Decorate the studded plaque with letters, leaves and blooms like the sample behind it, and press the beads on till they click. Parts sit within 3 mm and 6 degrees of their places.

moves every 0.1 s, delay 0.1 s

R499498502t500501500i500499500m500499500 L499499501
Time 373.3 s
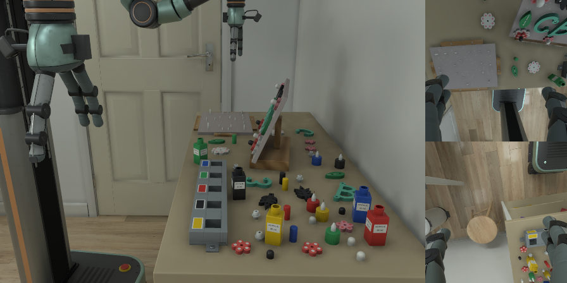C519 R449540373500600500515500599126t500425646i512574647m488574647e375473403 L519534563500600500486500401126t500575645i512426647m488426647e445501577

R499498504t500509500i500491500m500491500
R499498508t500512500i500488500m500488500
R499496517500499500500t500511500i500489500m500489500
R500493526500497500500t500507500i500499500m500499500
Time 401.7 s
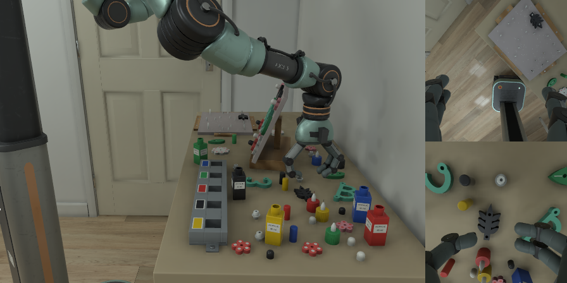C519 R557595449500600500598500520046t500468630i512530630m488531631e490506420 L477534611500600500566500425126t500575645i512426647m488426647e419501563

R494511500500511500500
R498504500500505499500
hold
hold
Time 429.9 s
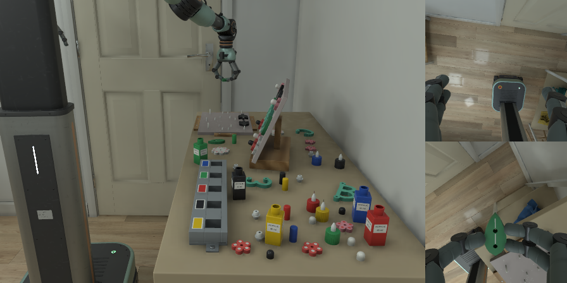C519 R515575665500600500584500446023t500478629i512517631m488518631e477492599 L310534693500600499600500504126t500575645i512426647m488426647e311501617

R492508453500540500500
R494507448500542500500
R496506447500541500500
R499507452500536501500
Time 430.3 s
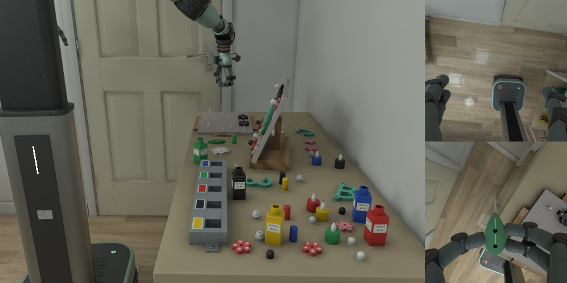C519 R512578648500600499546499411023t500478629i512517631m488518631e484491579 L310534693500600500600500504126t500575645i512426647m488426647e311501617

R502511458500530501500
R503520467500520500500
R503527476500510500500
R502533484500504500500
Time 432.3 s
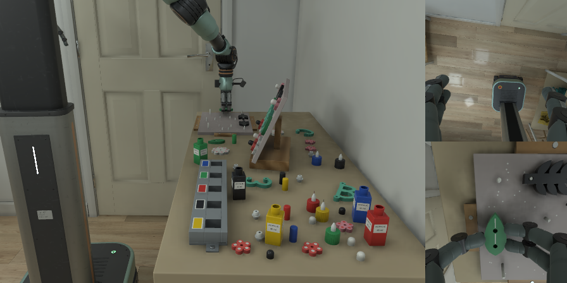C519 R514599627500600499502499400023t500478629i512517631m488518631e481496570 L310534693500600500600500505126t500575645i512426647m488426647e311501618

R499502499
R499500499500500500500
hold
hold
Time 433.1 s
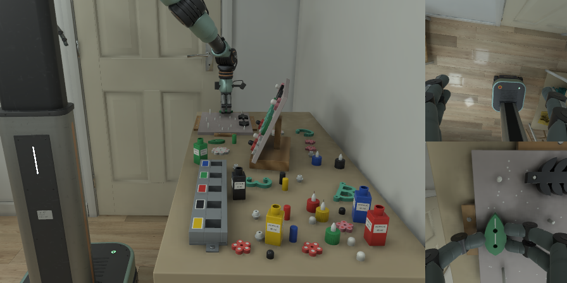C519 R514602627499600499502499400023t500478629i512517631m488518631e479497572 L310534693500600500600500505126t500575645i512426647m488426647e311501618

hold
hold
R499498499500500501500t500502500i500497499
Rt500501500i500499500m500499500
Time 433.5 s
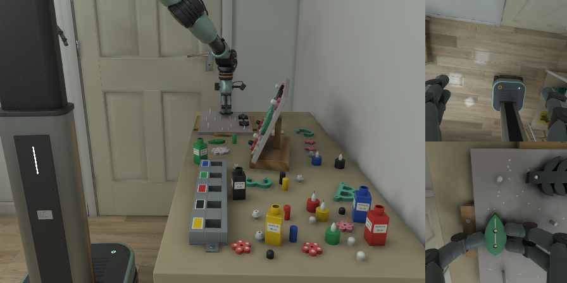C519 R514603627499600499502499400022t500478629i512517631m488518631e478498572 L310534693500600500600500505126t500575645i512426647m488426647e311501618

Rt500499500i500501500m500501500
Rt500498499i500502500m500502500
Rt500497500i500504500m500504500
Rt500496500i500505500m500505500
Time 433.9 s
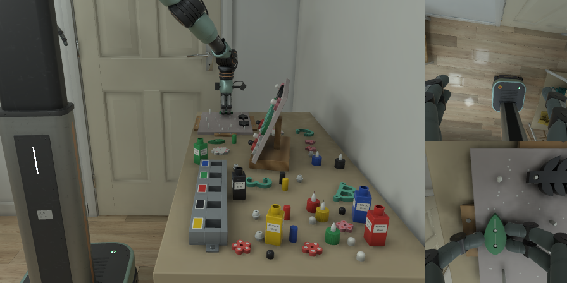C519 R514602627498600499502499400025t500477630i512519631m488519631e479498573 L310534693500600500600500505126t500575645i512426647m488426647e311501618

Rt500497500i500505500m500505500
R499498499t500499500
R499495499
R499491499t500501500
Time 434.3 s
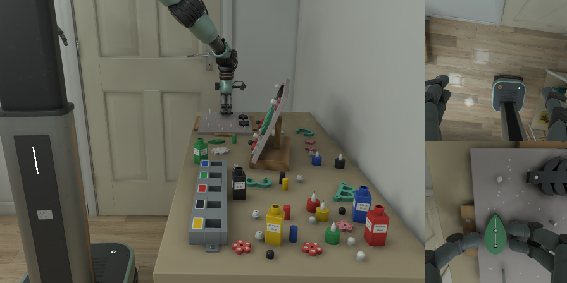C519 R514602627498600499502499400034t500473629i512524631m488524631e479498573 L310534693500600500600500504126t500575645i512426647m488426647e311501618

R500483499501500499500
R500477498
R499477498501500499500
R499484499
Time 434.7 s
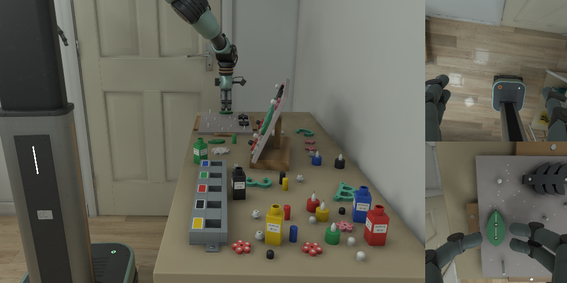C519 R514596627500600500502500400033t500474629i512524631m488525631e483493568 L310534693500600500600500504126t500575645i512426647m488426647e311501618

R499491500
hold
R499498499
hold
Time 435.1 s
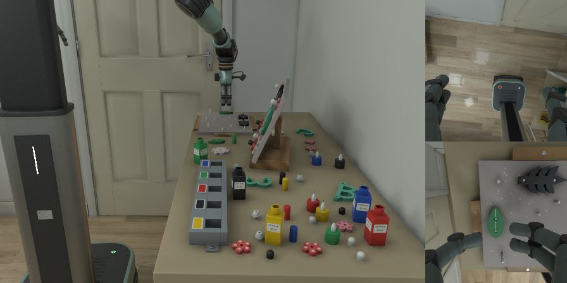C519 R514593627500600500502500400033t500474629i512524631m488525631e485490566 L310534693500600500600500504126t500575645i512426647m488426647e311501618

hold
Rt500494506i500506505m500506505
Rt500481514i500521514m500521514
Rt500463517i500538516m500538516
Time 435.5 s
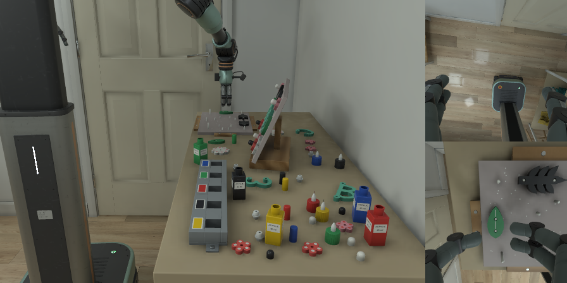C519 R514592627500600500502500400039t500471633i512527634m488528634e485490566 L310534693500600500600500505126t500575645i512426647m488426647e311501618

Rt500463511i500542510m500542510
Rt500469502
Rt500483498i500515499m500514499
hold
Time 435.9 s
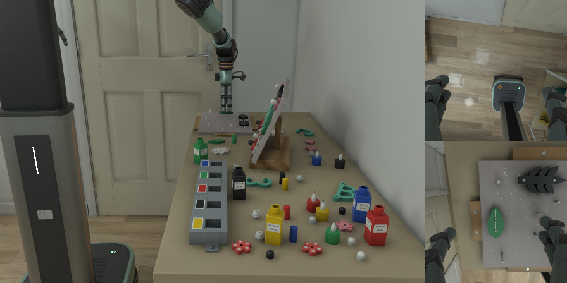C519 R514593627500600500502500400125t500430647i512571647m488572647e485490566 L310534693500600500600500505126t500575645i512426647m488426647e311501618

hold
R500494500500497500500t500505500i500496500m500496500
R501488501500493500500t500513500i500488500m500488500
R506478505500486500500
R510470509500480500500t500510499i500490499m500490499
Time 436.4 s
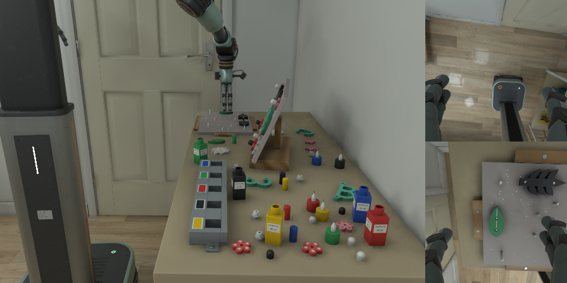C519 R514590627500600500509500400116t500434646i512566647m488566647e488487566 L310534693500600500600500505126t500575645i512426647m488426647e311501618

R513460517500473500500t500507499i500490499m500490499
R512453524500468500500t500505500i500489500m500489500
R507448529500466500500t500505500i500488500m500488500
R498447531500467500500t500506500i500488500m500488500
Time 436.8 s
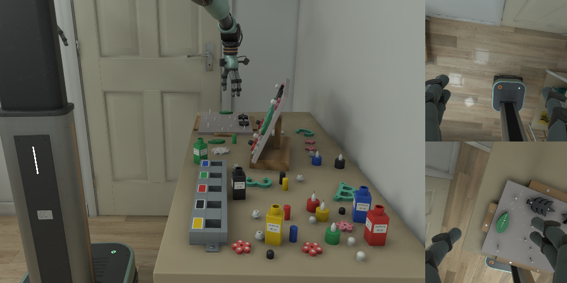C519 R519576634500600500542500409096t500442645i512555646m488555647e493479569 L310534693500600500600500505126t500575645i512426647m488426647e311501618

R489448531500469500500t500507500i500488500m500488500
R482450531500471500500t500508500i500488500m500488500
R477452529500472500500t500508500i500489500m500490500
R475454528500474500500t500509500i500495500m500495500
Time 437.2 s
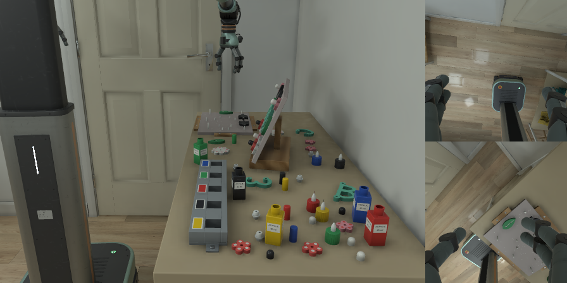C519 R516555648500600500577500437075t500449645i512542647m488541647e497470575 L310534693500600500600500505126t500575645i512426647m488426647e311501618

R476461523500477500500t500509500i500496500m500496500
R479470518500480500500t500509500
R486481511500485500500t500501500i500497500
R493490504500490500500t500504499i500494499m500495499
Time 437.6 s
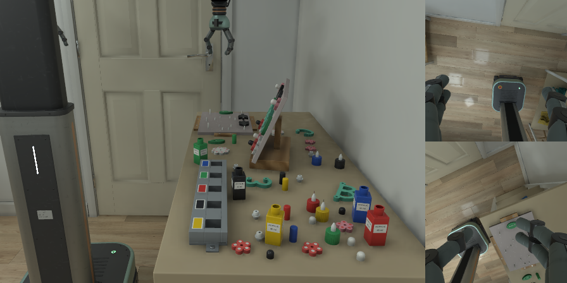C519 R507539658500600500594500467059t500460645i512535647m488535647e496470580 L310534693500600500600500505126t500575645i512426647m488426647e311501617

R497496500t500501500i500499500m500499500
Rt500505500i500498500m500497500
R499499498t500503500i500502500m500502500
Rt500502500i500502500
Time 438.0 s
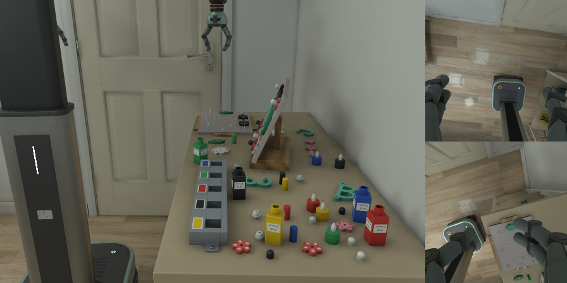C519 R505537660500600500597500475053t500463645i512532646m488533646e496471581 L310534693500600500600500505126t500575645i512426647m488426647e311501617

Rm500502500
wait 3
R499498497
hold
hold
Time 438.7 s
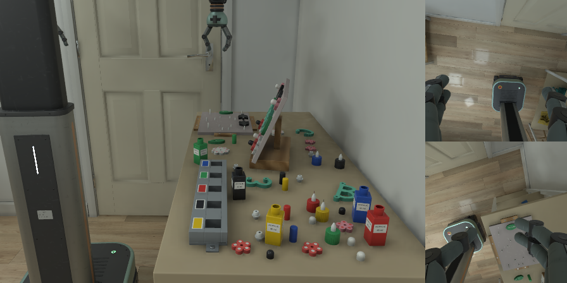C519 R505537660500600500597500475053t500464645i512534646m488534646e496471581 L310534693500600500600500505126t500575645i512426647m488426647e311501617

R498499498
B498499499
B493497497
B485493495
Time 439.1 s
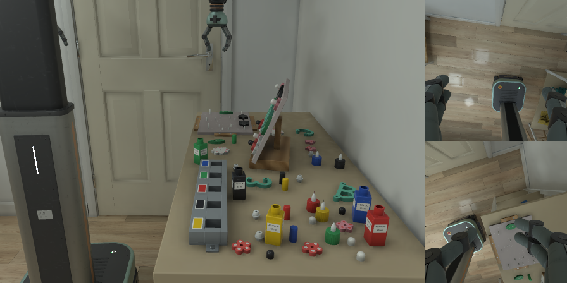C519 R505537659500600499597500475053t500464645i512534646m488534646e496471580 L311534693500600499600500504126t500575645i512426647m488426647e311501617

B477488492
B469484488
B462481485
B455478482
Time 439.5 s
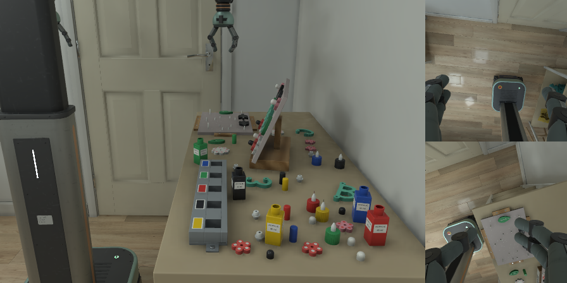C519 R514537645501600499596499472053t500464645i512534646m488534646e502470569 L320534684500600499600500502126t500575645i512426647m488426647e317501610

B450476481
B444473478
B440471477
R499498497501499500500 B437470475
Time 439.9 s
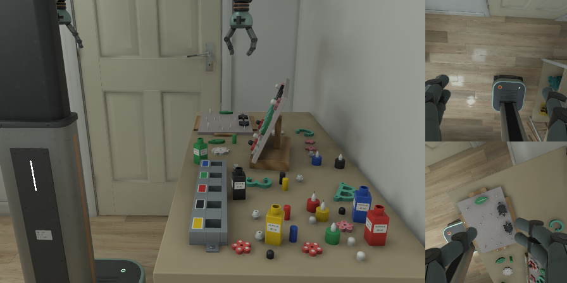C519 R530537616500600499594500467053t500464645i512534646m488534646e513470541 L339534665500600499600500496126t500575645i512426647m488426647e331501593

B434469474
B434469474
B434468474
B435468475
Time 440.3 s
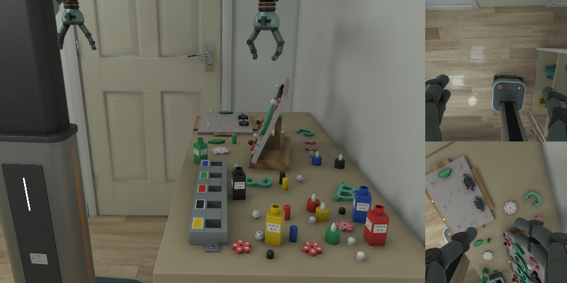C519 R549537575500600500592500461053t500464645i512534646m488534646e526470504 L362534639500600500599500488126t500575645i512426647m488426647e348501568

B436469475
B439471476
B443473478
B448475480
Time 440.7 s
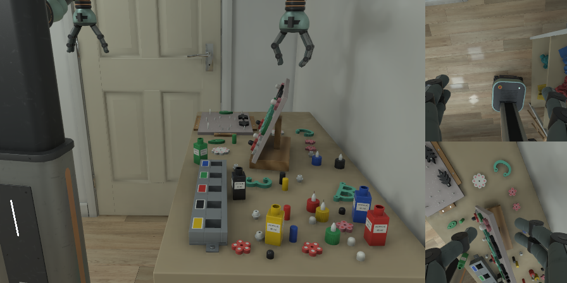C519 R564537537500600500589500454053t500464645i512534646m488534646e535470466 L381534614500600500598500481126t500575645i512426647m488426647e363501543

B453477482
B459480484
B465483486
B473487489
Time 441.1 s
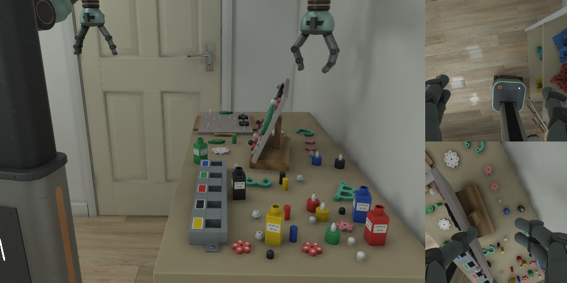C519 R572537508500600500586500450053t500464645i512534646m488534646e541471438 L394534594500600500597500476126t500575645i512426647m488426647e372501524

B481490492
B489494496
hold
hold
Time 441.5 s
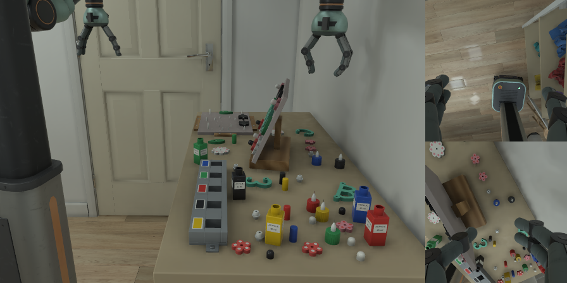C519 R575537496500600500585500448053t500464645i512534646m488534646e543471425 L399533586500600500597500475126t500575645i512426647m488426647e377501515

hold
hold
hold
hold
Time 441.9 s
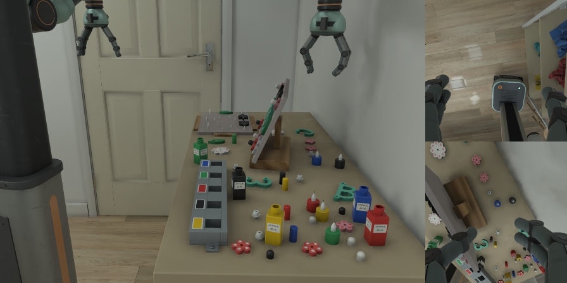C519 R575537498500600500585500448053t500464645i512534646m488534646e543470425 L398534588500600499597500475126t500575645i512426647m488426647e377501515

hold
hold
hold
hold
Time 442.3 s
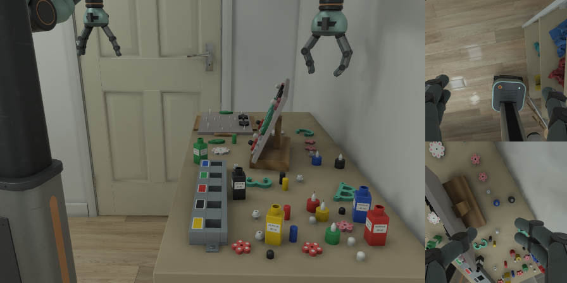C519 R575537497500600500585500448053t500464645i512534646m488534646e543470424 L399534587500600500597500475126t500575645i512426647m488426647e377501515

R498503496
R498509490500499500500
R498519482500498500500
R498528476500498500500
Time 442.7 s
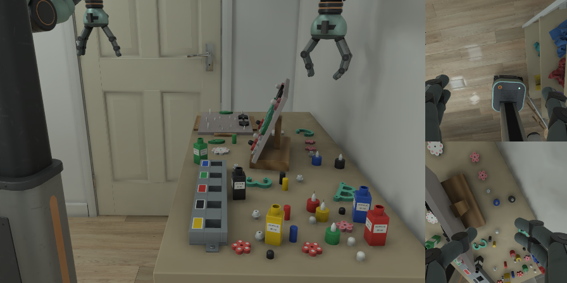C519 R575540495500600500586500449053t500464645i512534646m488534646e543470423 L399534587500600500597500475126t500575645i512426647m488426647e377501515

R498538469500498500500
R499545464500497500500
R501549460500497500500
R502550459501497500500
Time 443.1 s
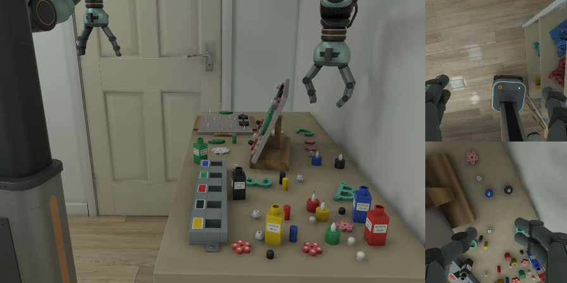C519 R575557483500600500588500452053t500464645i512534646m488534646e542467417 L399534587500600500597500475126t500575645i512426647m488426647e377501515

R504550457501497499500
R506549456500497499500
R507547457
R508547459500498500500
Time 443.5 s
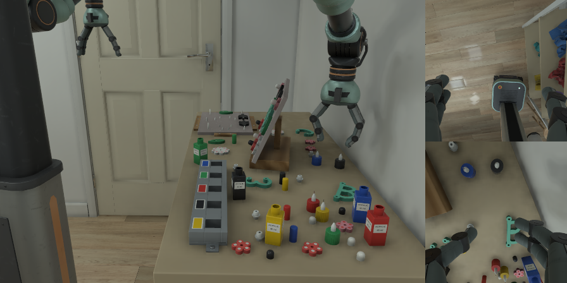C519 R577578465500600500590500456053t500464645i512534646m488534646e537475412 L399534587500600500597500475126t500575645i512426647m488426647e377501515

R508539465500497500500
R507532470
R505520479500498499500
R502511487
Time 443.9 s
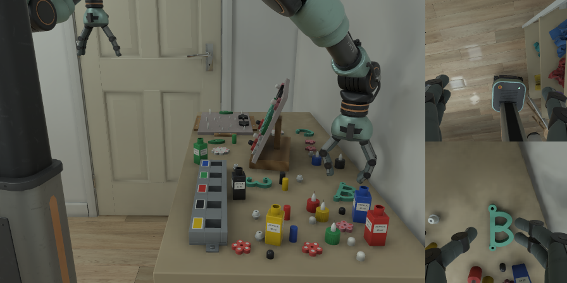C519 R581594451499600500591501458053t500464645i512534646m488534646e530487412 L399534587500600500597500475126t500575645i512426647m488426647e377501515

R500504494500499499500
hold
hold
hold
R499499499
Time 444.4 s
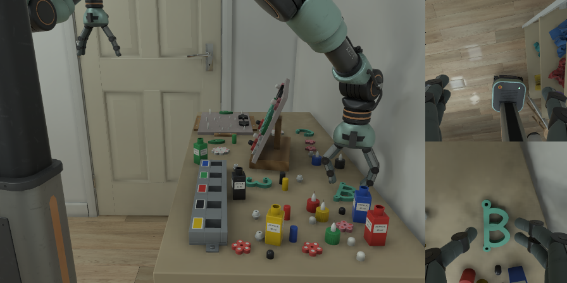C519 R581596449500600500591500459053t500464645i512534646m488534646e529489413 L399534587500600500597500475126t500575645i512426647m488426647e377501515

R500501498500499500500
R499505498500497500500
R499508498499497500500
R499510499
R499508499500499500500
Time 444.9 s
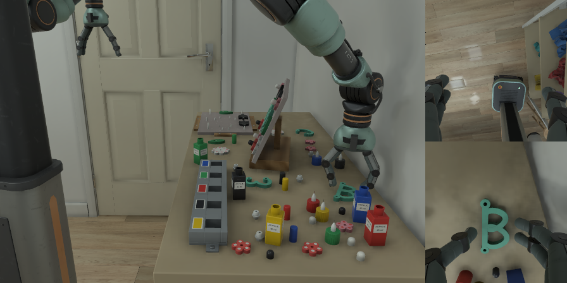C519 R581598449500600500593500462053t500464645i512534646m488534646e528491415 L399534587500600500597500475126t500575645i512426647m488426647e377501515

R498506500
R499503500
R499501499
hold
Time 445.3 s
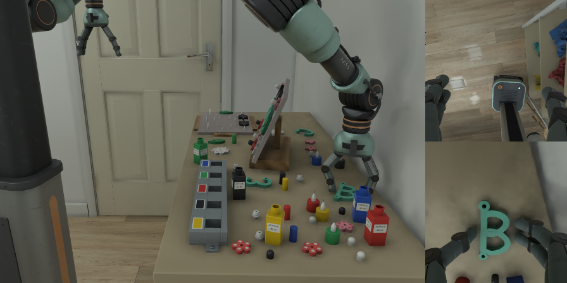C519 R581601449500600500593500463052t500464645i512534646m488534646e527493418 L399534587500600500597500475126t500575645i512426647m488426647e377501515

hold
Rt500504500i500496500m500496500
hold
Rt500505500m500496500
Rt500504500i500496500m500496500
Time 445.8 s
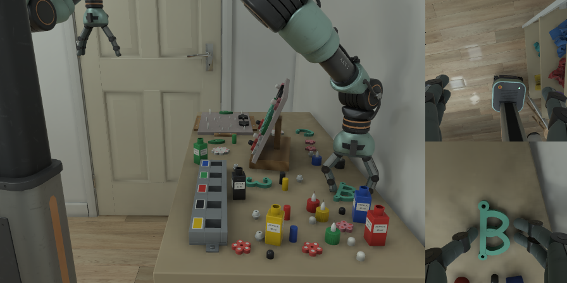C519 R582601449500600500593500463049t500466645i512532646m488532646e527493418 L399534587500600500597500475126t500575645i512426647m488426647e377501515

Rt500504500i500496500m500496500
Rt500504500i500496500m500496500
Rt500504500i500496500m500496500
Rt500504500i500496500m500496500
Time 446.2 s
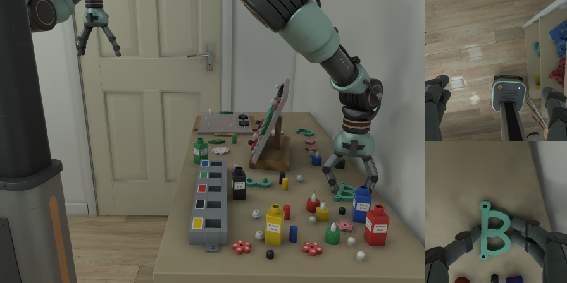C519 R582601449500600500593500463042t500470645i512528646m488529646e527493419 L399534587500600500597500475126t500575645i512426647m488426647e377501515

Rt500504500i500496500m500496500
Rt500499500i500501500m500496500
Rt500503500i500499500m500499500
R498501499t500506498i500497499m500497499
Rt500510498i500494499m500495499
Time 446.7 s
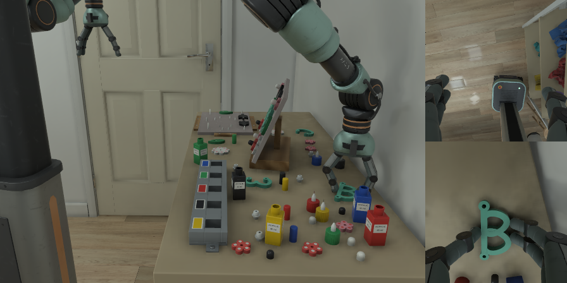C519 R582601449500600500593500463040t500470645i512527646m488527646e527493419 L399534587500600500597500475126t500575645i512426647m488426647e377501515

Rm500494499
R498500499i500493499
R498497499m500493499
R498493499
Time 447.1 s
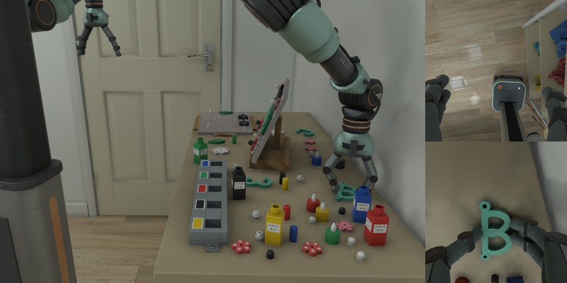C519 R581601449500600500593500463037t500473645i512527646m488528646e527493418 L399534587500600500597500475126t500575645i512426647m488426647e377501515

R499485501
R498476505500501499500
R496466515
R494458525500502500500
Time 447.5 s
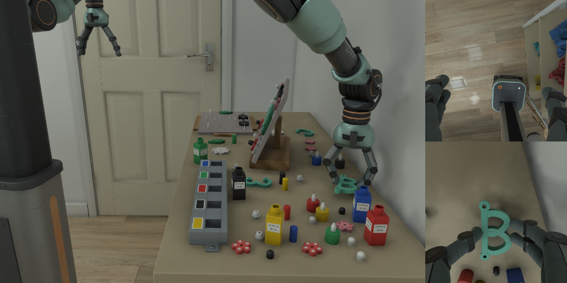C519 R581595450501600500593499462037t500472645i512526646m488527646e529489414 L399534587500600500597500475126t500575645i512426647m488426647e377501515

R493453535500502501500
R492452540500502501500
R492452541500502500500
R493451541500503500500
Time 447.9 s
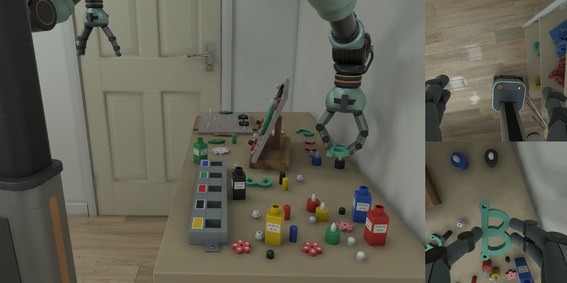C519 R579576465500600499592500460037t500472645i512526646m488527646e536477411 L399534587500600500597500475126t500575645i512426647m488426647e377501515

R494450541501503500500
R494450539501503501500
R496449536500502501500
R498450532500503500500
